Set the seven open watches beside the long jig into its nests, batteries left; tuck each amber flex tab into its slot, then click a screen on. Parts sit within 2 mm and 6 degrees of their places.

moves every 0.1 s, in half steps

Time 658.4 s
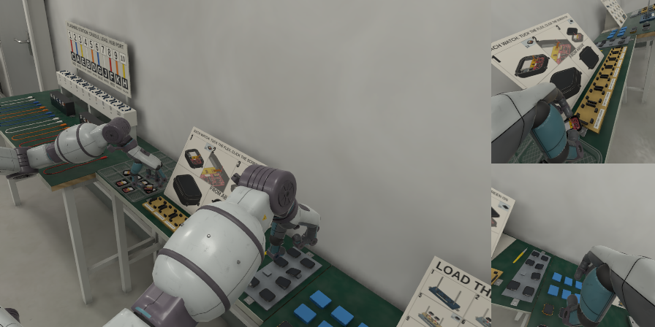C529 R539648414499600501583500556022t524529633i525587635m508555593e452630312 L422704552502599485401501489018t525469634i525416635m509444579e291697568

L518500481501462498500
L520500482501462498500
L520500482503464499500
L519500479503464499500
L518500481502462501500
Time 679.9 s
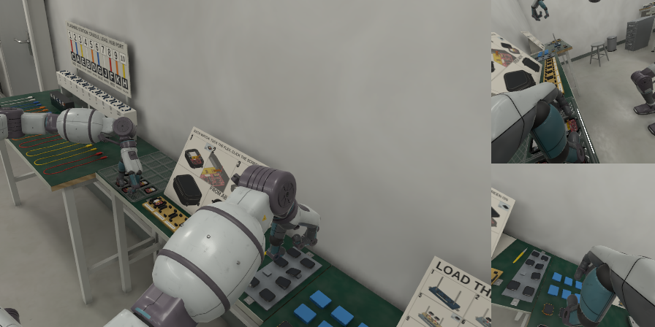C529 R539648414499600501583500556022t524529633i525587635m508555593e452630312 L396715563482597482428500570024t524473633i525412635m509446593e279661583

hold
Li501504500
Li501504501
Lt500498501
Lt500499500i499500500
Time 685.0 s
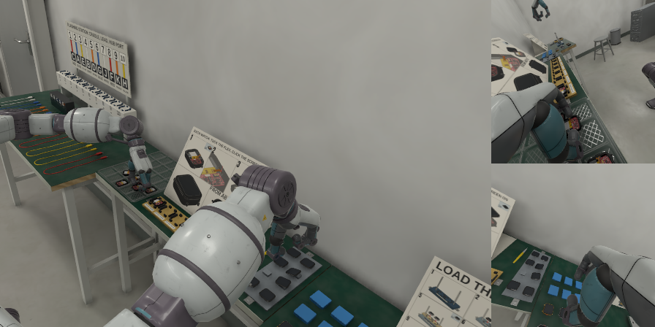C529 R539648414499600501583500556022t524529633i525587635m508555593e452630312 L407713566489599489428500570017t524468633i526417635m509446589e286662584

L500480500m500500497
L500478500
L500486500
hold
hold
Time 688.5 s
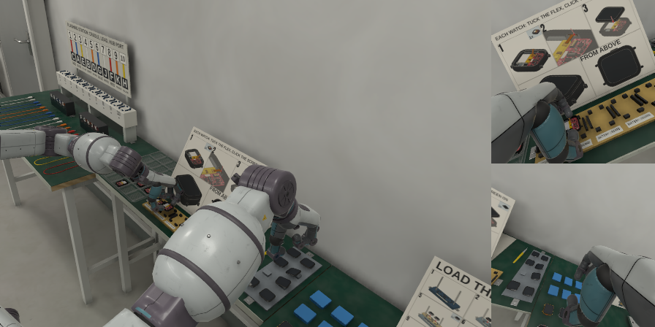C529 R539648414499600501583500556022t524529633i525587635m508555593e452630312 L444709531514599491432503427017t524468634i525417636m509444579e320674577

L500510500
L500516500499500497500
L500518500
L500514500
L500510500
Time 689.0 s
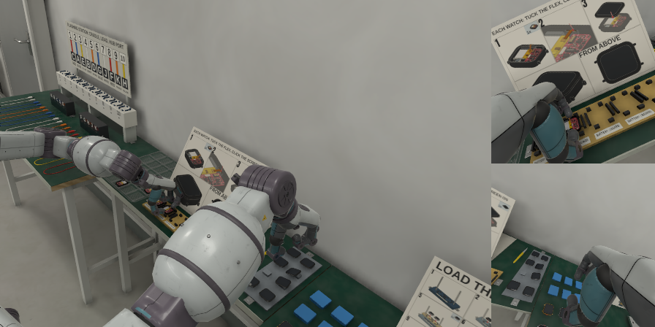C529 R539648414499600501583500556022t524529633i525587635m508555593e452630312 L444713531515598490432503427017t524468634i525417636m509444579e319676577

L500508500t501494498i501506498
Lt500498499i500502499
L500506500t500501500i500500499
Li500499500
Lt500502501
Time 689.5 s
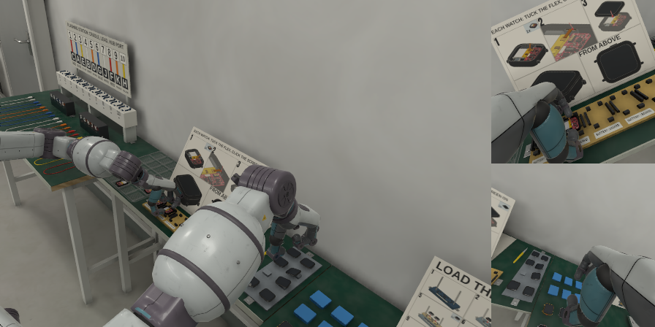C529 R539648414499600501583500556022t524529633i525587635m508555593e452630312 L444713531515598490432503427018t524468632i525416636m509444579e319676577

Lt500502501i500499500
Lt500505501i500497500
Li500496500
L500504500t500506502i500497500
Li500499500
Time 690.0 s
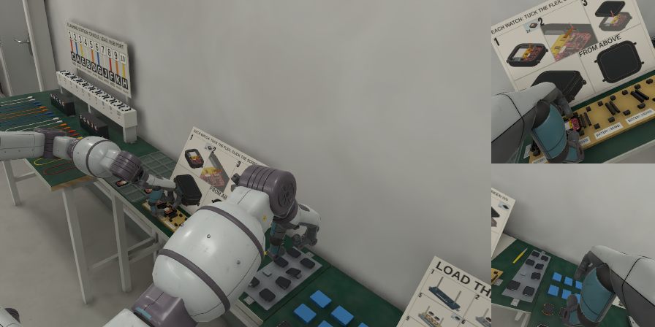C529 R539648414499600501583500556022t524529633i525587635m508555593e452630312 L444713531515598490432503427023t524471633i525412636m509444579e319676577

hold
Lt499504502
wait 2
L498486499t500501500i500500499m500502514
L494466501500504500500
L485454511500512500500t500498499e478466519
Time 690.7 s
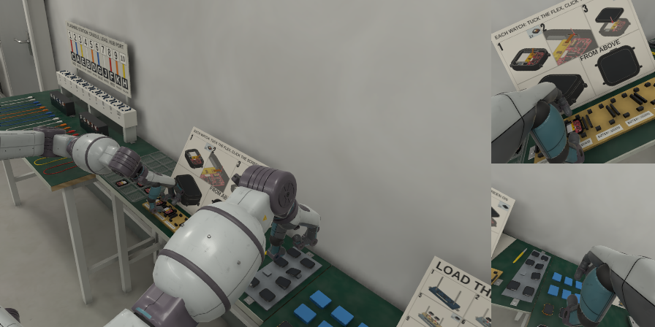C529 R539648414499600501583500556022t524529633i525587635m508555593e452630312 L443710531515598490431503428024t524474634i525412635m509446590e319675577

L473454522500520500500
L463470530498530499500
L456488536496534499500t500499500
L454500539496536499500
L454500539496538499500
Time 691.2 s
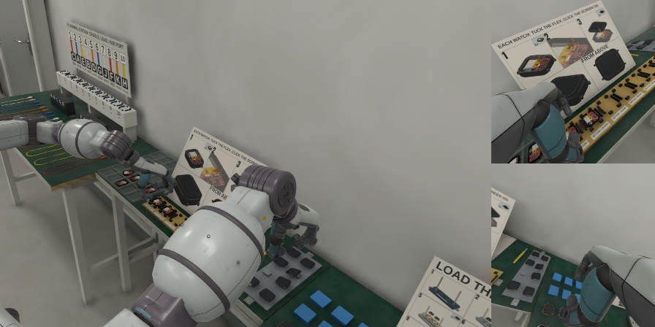C529 R539648414499600501583500556022t524529633i525587635m508555593e452630312 L432704540511598485413503452022t524471633i525412635m509446593e300666583

L455500537496536499500
L455500537496536499500e425462507
L454502536497536501500
L454500539497536501500
L455500537494536501500
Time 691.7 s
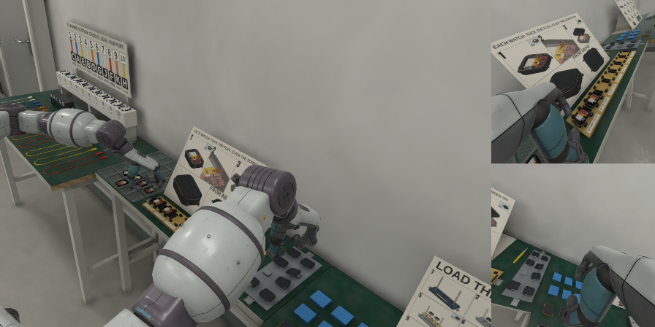C529 R539648414499600501583500556022t524529633i525587635m508555593e452630312 L420704549505598481401502483022t524471633i525412635m509446593e281657584

L454500539494536501500
L454502536496538502500
L454502536496538502500
L455502537496536502500
L456500536496536502500
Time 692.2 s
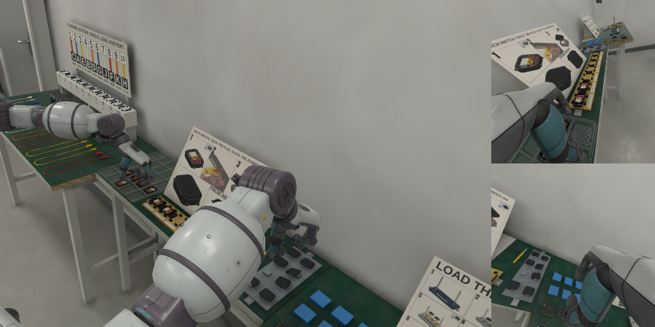C529 R539648414499600501583500556022t524529633i525587635m508555593e452630312 L408704558498598478401501514022t524471633i525412635m509446593e271653584

L456500536496536502500
L455502537496536502500
L456502536498538503500e497494501
L455500534498538503500
L455500534498536503500
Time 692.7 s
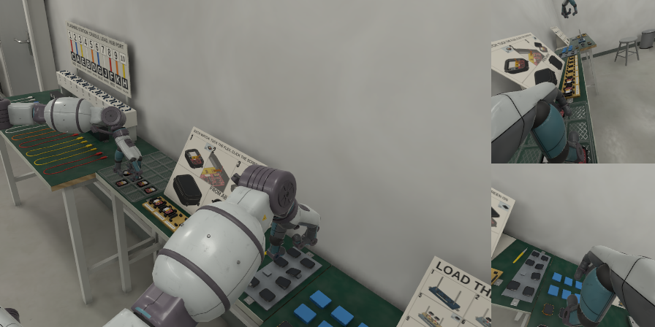C529 R539648414499600501583500556022t524529633i525587635m508555593e452630312 L395704568489597479413501549022t524471633i525412635m509446593e268652583

L456502536498536503500
L460510531499534504500
L466520525499528504500
L475528519499520504500
L484530513499514504500
